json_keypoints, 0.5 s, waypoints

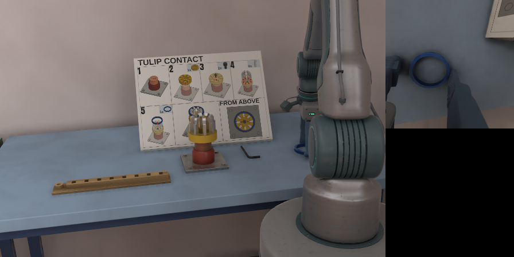R 479 -118 16, 18 -4 -98, 95 -25 19, 90. Camera -712 408 491, 94 -14 -32, -16 -99 -4
{"arm": {"points": [457.4, -112.8, 133.6, 427.0, -104.4, 5.4, 531.6, -131.5, 26.0]}}

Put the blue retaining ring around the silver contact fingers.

{"arm": {"points": [458.3, -113.4, 133.4, 438.8, -108.0, 7.5, 520.5, -129.2, 23.3]}}
